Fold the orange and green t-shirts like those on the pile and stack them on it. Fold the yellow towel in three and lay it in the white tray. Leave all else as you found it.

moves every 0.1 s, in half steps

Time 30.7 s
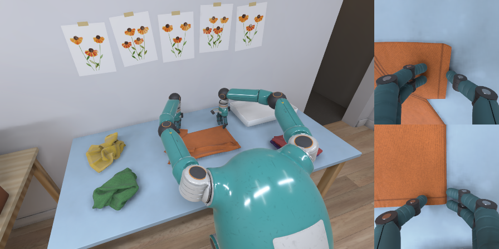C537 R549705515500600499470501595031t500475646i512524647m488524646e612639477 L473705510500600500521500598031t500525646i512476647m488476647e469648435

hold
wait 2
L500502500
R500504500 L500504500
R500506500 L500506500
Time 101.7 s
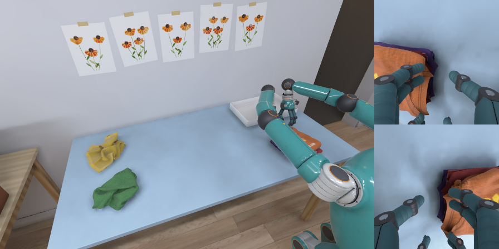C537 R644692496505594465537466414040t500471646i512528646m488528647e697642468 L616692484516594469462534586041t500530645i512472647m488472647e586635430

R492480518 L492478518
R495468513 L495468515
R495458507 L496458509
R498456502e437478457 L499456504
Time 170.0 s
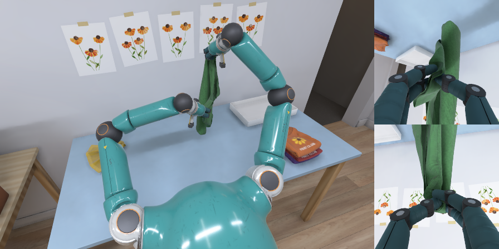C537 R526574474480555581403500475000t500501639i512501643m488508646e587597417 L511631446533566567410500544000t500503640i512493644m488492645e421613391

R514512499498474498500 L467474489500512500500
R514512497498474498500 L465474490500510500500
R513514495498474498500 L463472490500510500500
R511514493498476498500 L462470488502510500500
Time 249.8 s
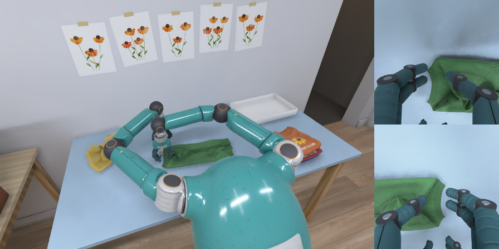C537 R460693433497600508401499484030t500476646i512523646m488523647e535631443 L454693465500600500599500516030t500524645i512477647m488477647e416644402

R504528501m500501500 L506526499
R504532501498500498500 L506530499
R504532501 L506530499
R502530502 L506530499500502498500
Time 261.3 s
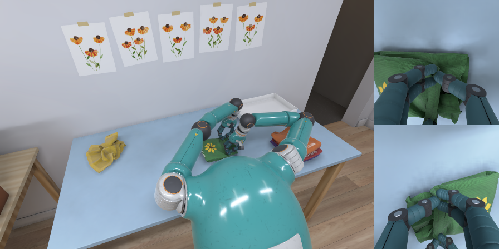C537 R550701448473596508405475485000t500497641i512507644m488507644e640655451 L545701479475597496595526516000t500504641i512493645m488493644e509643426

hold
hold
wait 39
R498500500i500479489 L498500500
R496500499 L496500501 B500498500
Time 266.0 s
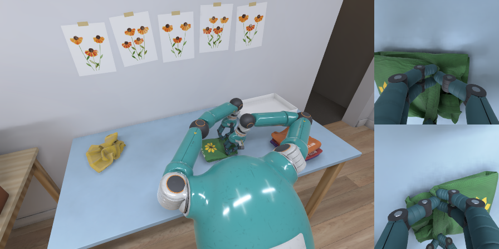C537 R550701447473596508405475485000t500497641i512507644m488506644e639657454 L545701479475597496595526516000t500504641i512493645m488493644e507643428

R481502496 L481500496 B499490500
R479500497 L479500497 B499489500
R475498498 L477500497 B498487501
R472500496 L474500496 B498486501
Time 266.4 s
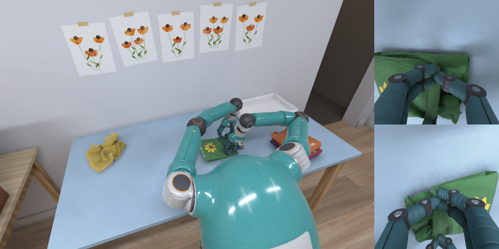C537 R550701448473596508405475484000t500497641i512507644m488506644e637659458 L544701479475597496595526516000t500504641i512493645m488493644e505642431

R474500494 L474500494 B498486500
R470500495 L470500495 B498485500
R468500495 L468500495 B498484500
R470500495500502502500 L470500496 B498484500
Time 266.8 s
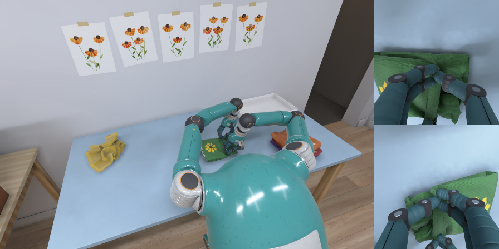C537 R550701448473596508404475484000t500497641i512507644m488506644e635661463 L544701479475597496595526516000t500504641i512493645m488493644e502641434

R470500495 L470500496 B498484500
R470500495500500500500 L470500495 B498484501
R470500495 L470500495 B498485501
R472500494 L472500494 B498485500
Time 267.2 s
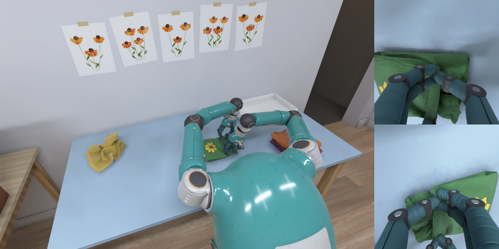C537 R550701448473596508405475485000t500497641i512507644m488506644e634663467 L545701480475597496595526516000t500504641i512493645m488493644e501640435

R472500496 L472500496 B498486500
R474500496 L474500496 B498487500
R476500495 L476500495500502500500 B498488500
R479500497 L479500497 B498489500
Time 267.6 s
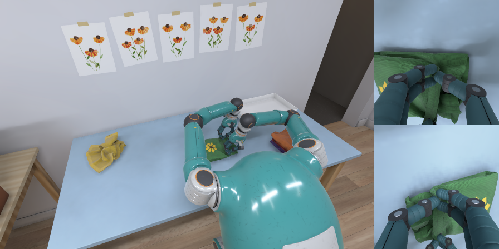C537 R550701448473596509405475485000t500497641i512507644m488506644e633664470 L545701479475597496595526516000t500504641i512493645m488493644e501640436

R483500498 L481500498 B499490501
R485500497 L485500497 B499492501
R487500499 L487500499 B499494500
R489500498 L489500498 B499495500
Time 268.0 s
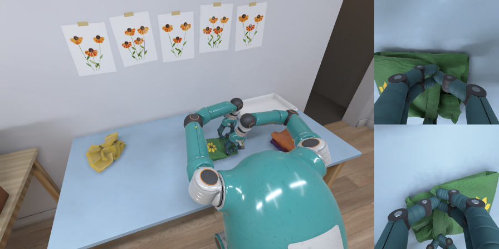C537 R550701448473596509405475485000t500497641i512507644m488506644e633664471 L545701480475597496595526516000t500504641i512493645m488493644e501640436

R493500497 L494500499 B500497500
hold
hold
hold
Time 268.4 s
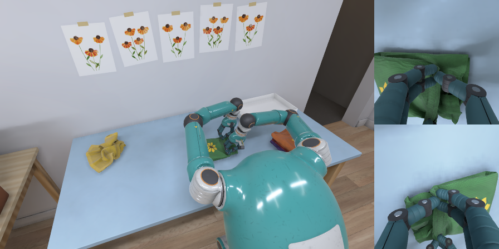C537 R550701448473596509405475484000t500497641i512507644m488506644e632664471 L545701480475597496595526516000t500504641i512493645m488493644e501640437

hold
R500500500
hold
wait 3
Re505476503
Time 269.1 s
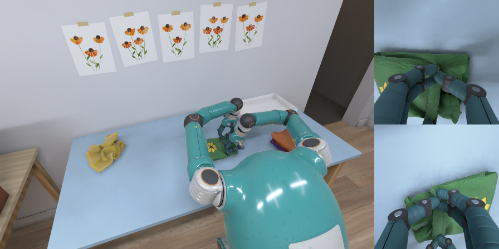C537 R550701448473596508405474484000t500497641i512507644m488506644e632664471 L545701480475597496595526516000t500504641i512493645m488493644e501640437

Re512448506
Re511436504
Re511436502
R500500500e508436500
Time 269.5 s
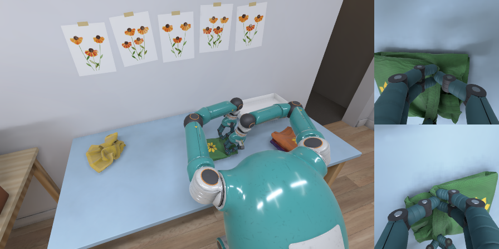C537 R550701448473596509405475485000t500497641i512507644m488506644e634652472 L545701480475597496595526516000t500504641i512493645m488493644e501639436

Re503434497
Re501444496
hold
hold
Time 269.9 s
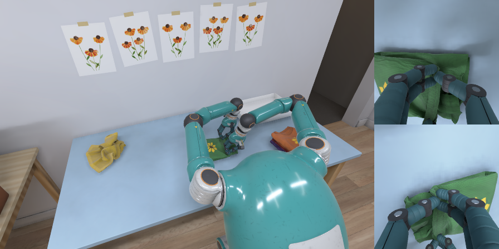C537 R550701448473596509405475485000t500497641i512507644m488506644e635641472 L545701480475597496595526516000t500504641i512493645m488493644e501640437

hold
hold
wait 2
R501500506498496498500 L503500505500496498500
R505500513495490497500 L507500511499494496500
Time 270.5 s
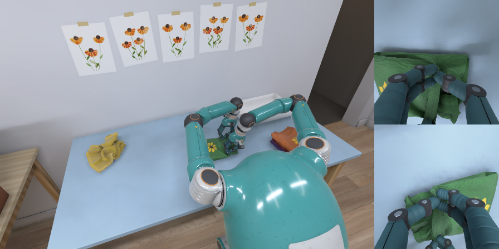C537 R550701449474596507405475483000t500497641i512507644m488506644e635641472 L545701480476597495595525517000t500504641i512493645m488493644e501640437

R506502519493490495500 L509502512501494496500
R508502519495492495500 L509504512501494496500
R507502515497494495500 L507502511501494496500
R506502509499496494500i500480489m500482490 L506502507501496496500
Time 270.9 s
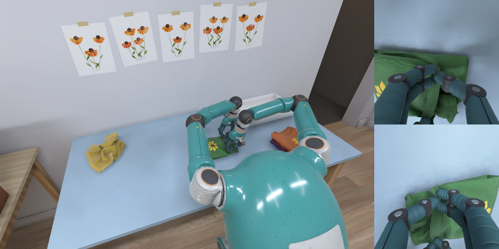C537 R552701452477597502405478478000t500497641i512507644m488504643e638641471 L547701483479598495595522522000t500504641i512493644m488493644e503641437

R508500506501498494500t500514492i500486493m500489494 L507500505501498496500t500486492i500514493m500514493
R509498504501498496500t500499500i500498499m500501500 L511500504501498496500t500501500i500501499m500501499
R511498502501500496500t500482504i500513502m500516503 L513498501501500496500t500517504i500487502m500487502
R511500502501500496500t500486505i500509502m500512504 L511500502501500496500t500514504i500490502m500490502
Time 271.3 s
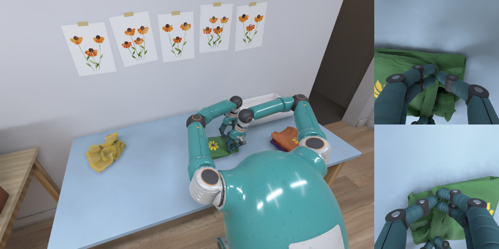C537 R554701453481598502404482477006t500488643i512513645m488511645e638641471 L549701483482598496596518522009t500513643i512487645m488487645e504641437

R511502502501500496500t500480504i500516502m500518503 L511502502501500496500t500520504i500484502m500483502
R513504501501500496500t500493501i500506501m500506501 L513502501501500496500t500507502i500494501m500494501
R511504502501500496500t500489500i500511500m500511500 L511504502501500496500t500510500i500489500m500489500
R509506502501500496500t500492500i500509500m500509500 L509506502501500496500t500507500i500492500m500492500
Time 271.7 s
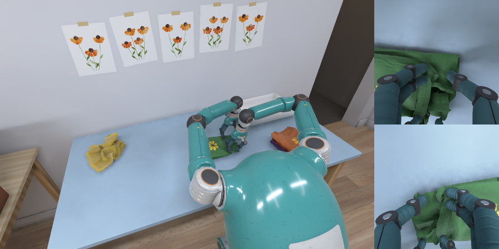C537 R557702453483599503404484477029t500476646i512523647m488522647e639640471 L552702484485599496596516523031t500525646i512477647m488477647e504642437

R504508501t500493500m500508500 L504508501501500496500i500493500
R502508500 L500508500t500503500
R500506500
hold
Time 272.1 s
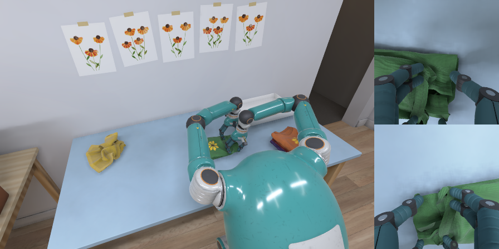C537 R557703453484599503404486477043t500469646i512530647m488529647e639641471 L552703484487599497596514523043t500531646i512470647m488470646e504643437

hold
hold
hold
Lm500499500
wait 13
Lm500500501
hold
hold
hold
hold
hold
Lm500500499
hold
hold
hold
hold
R498490502501500496500e490482500 L502492500502500498500
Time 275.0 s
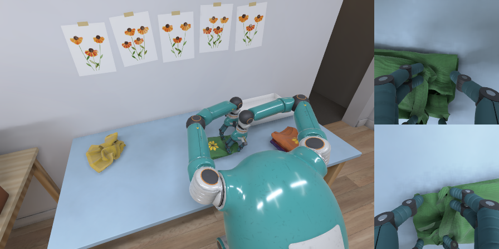C537 R557703453484599503404485477043t500469646i512530647m488530647e639641471 L552703484487599497596514523044t500531646i512470647m488470646e504643437

R499482504502502491500t500496500i500504500m500504500e480476501 L502484500503500493500t500504500i500496500m500496500
R496484501503502493500e484484502 L498484498
R496492499e488494501 L494490499i500496500
R496498501t500495500i500506500m500506500e494504501 L496498499t500505500i500494500m500494500
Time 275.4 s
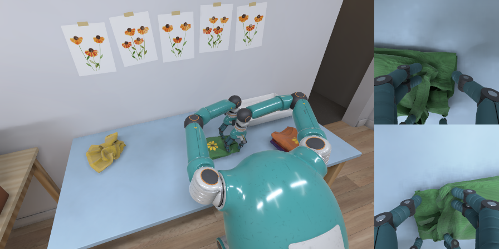C537 R557700454489599505403490478050t500466646i512533647m488533647e635637471 L552700484490599498597510523050t500535646i512467647m488467646e501641437

R496504501t500495500e494506501 L496504499
R496514499e494506501 L498512500
R498518498 L498518500t500502500
R500512500 L500514500
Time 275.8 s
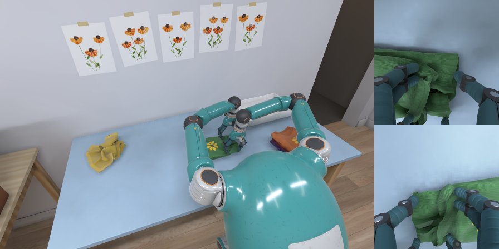C537 R556702454489599505403490478059t500461646i512537647m488537647e635639472 L551702484490599498597510523059t500538646i512462647m488462646e501643437

hold
R500502500
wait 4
Ri500501500
hold
hold
L500502500
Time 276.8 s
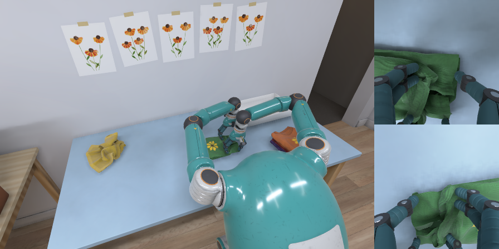C537 R556703454488599505403490478060t500461646i512538647m488538647e635639472 L551703484490599498597511523060t500539646i512462647m488462646e501643437

R500504500 L500504500
R500506500 L500508500
R500506500 L500508500
R500506500 L498508500
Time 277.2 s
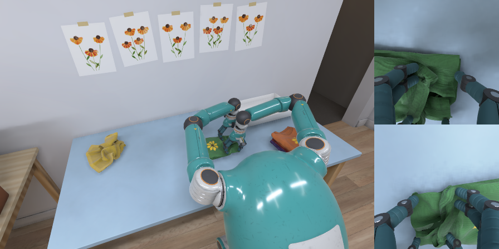C537 R556704454488599505403490478060t500461646i512538647m488538647e635640472 L551704484490599498597511523060t500539646i512462647m488462646e501644437

R498506500 L498508500
R498506500 L498508500
R500508502
R500506502 L498508500m500500501
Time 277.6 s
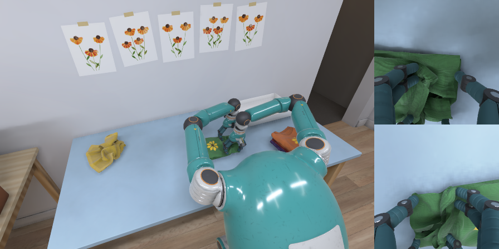C537 R556705454488599505403490478060t500461646i512539647m488538647e634641472 L551705484490599498597510523060t500539645i512462647m488462646e500644437

Rm500501500
R498506500t500504500i500497500m500497500 Lt500497500i500503500m500503500
R496506501t500514498i500490499m500489499 L496508499t500486498i500511499m500510499
R494506499t500526493i500481496m500481496 L493508497t500475494i500520496m500519496
R494506499t500534488i500472493m500472493 L494506499t500466488i500528493m500528493
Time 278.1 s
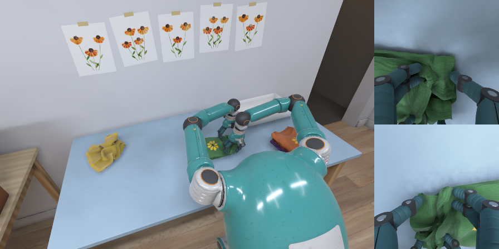C537 R555705453488599505403489477038t500474643i512530645m488530645e634641472 L550705483490599498597511523039t500526643i512471646m488470645e499644437

R496506501t500526490i500476494m500475494 L496506499t500473489i500525493m500526493
R498504500t500511497i500486497m500485497 L496506499t500486496i500515497m500516497
R496502499t500501502i500496501m500495500 L494504499t500494500i500509499m500510499
R494502499t500493505i500504503m500502502 L494504499t500503503i500501501m500502501
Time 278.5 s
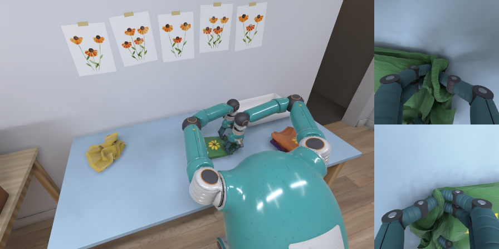C537 R554706453488599505403490478002t500493638i512511642m488512642e632641472 L549705483489599498597511523008t500510639i512485644m488484643e498644437

R494502499t500486506i500510504m500509503 L494506499t500511505i500494502m500495502
R494504499t500483506i500513504m500512504 L492508500t500514505i500491503m500491503
R494504499t500488505i500509504m500509504 L492508500t500509504i500493503m500493503
R494504499t500495502i500507503m500507503 L492506500t500506503i500494503m500494503
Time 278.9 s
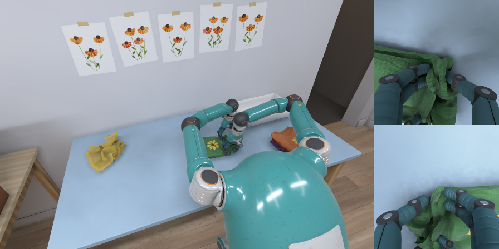C537 R553706453488599505403490478025t500478645i512520645m488519645e631641472 L548705483490599498597511523024t500522645i512481645m488481645e497644436

R494506499t500503500i500500501m500501501 L491508498t500499500i500500501m500499501
R494508499t500516494i500490497m500490497 L491510498t500485495i500511497m500510498
R494508499t500526488i500481493m500481493 L492510500t500473487i500520492m500519493
R494506499t500530483i500476490m500476490 L494508499t500470483i500524489m500524490
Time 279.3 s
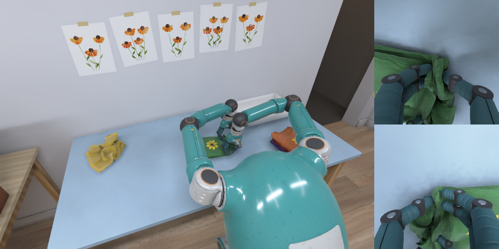C537 R551706453488599505403489478004t500491641i512512643m488512643e630642473 L547705482489599498597511523009t500512642i512486644m488485644e496644436

R496504499t500521488i500480492m500480492 L496506499t500476487i500521491m500522491
R496504499t500519490 L494508499
R496506499i500484493m500481492 L494508499
R494508499t500520488i500483492m500481491 L494508499
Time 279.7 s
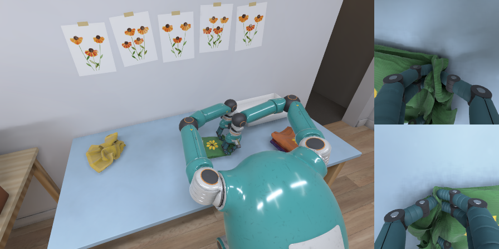C537 R550706452488599505403490478000t500494640i512508643m488510644e628642473 L546705482490599498597511523006t500511641i512488644m488487644e495644436

Rt500521488m500480491 L494508499t500476487i500521491
R496506501
Ri500483492 L496510499
Lm500521491
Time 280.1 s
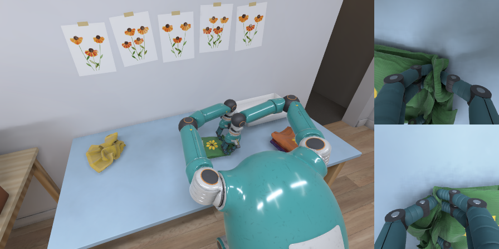C537 R550706452488599505403490478000t500494641i512508643m488510644e628642473 L546705482490599498597510523006t500511642i512488644m488487644e494644436

Ri500482491m500480490 Lt500476486
Rt500522487 L496508501
hold
Rm500479490
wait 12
R496492501498502498500 L492494500496502499500
R494472499495504497500 L488478501493504497500
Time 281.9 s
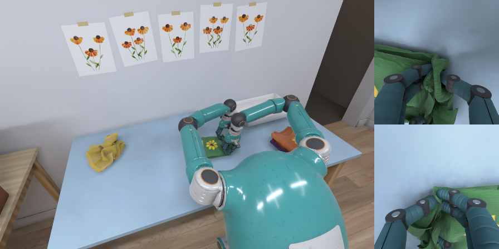C537 R550705452489599504403490478000t500494641i512508644m488510644e627642473 L545704482490599497597511522006t500511642i512488644m488488644e494644436

R487450499497504495500 L481456498493504495500
R481432496497502495500t500522486i500481490 L474436494492502494500
R471430490499500494500 L465430492496500493500t500475486m500521490
R462436486501498494500 L459436491501496494500
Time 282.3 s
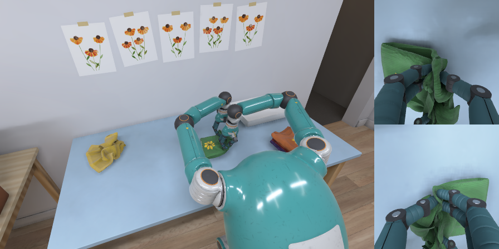C537 R545692451492600502402493480000t500494641i512507644m488510645e621635472 L539692481494600493598507520006t500511642i512488645m488488644e489638434

R456440485503496493500e440454487 L454440488501496494500i500522490
R456440485503496493500e441456485 L452440486501496494500
R460440487503496493500 L454440486501496494500
R464440488503496495500 L456438487501496494500
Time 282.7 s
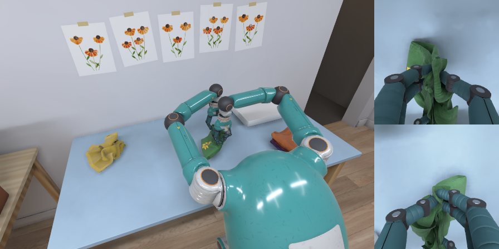C537 R537680449497600504403498477000t500494641i512507644m488509645e609626469 L531680478498600494597503522006t500511642i512488645m488488644e478632429

R471438490502490498500 L458436487501490496500
R478434493500484498500 L462434488502484500500t500474485e476456475
R485434495500482498500m500479489 L467434489500482500500m500521490e486448476
R487432497502482500500 L467432489498482500500e490450476
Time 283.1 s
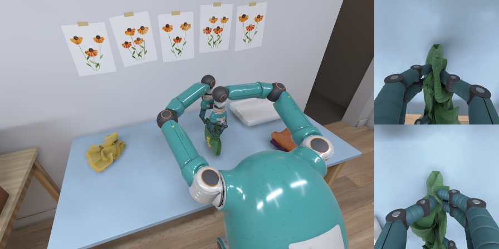C537 R531664447499600504406500467000t500494641i512507644m488509645e602619465 L521664475502600495595500532006t500511642i512488645m488488644e473623424

R489432498502480500500 L467432489498480500500e492450473
R491432498500478500500 L469434489500476500500e491452471
R495442497500474500500e498464482 L473442490500472500500
R500454498500470500500e506462482 L479452490500470500500
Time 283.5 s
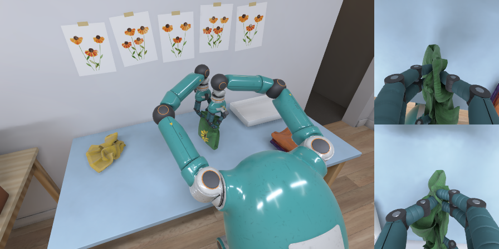C537 R529650446498600504413500451000t500494641i512507644m488509645e600612461 L514650473503600495587500549006t500511642i512488645m488488645e471613418

R507466503500468500500e510476490 L485466489500468500500i500523489m500522490
R511476504500468500500 L490476484498468500500
R517480502500468500500 L494480481498468500500
R523480501500468500500e523490501 L495480479500466500500
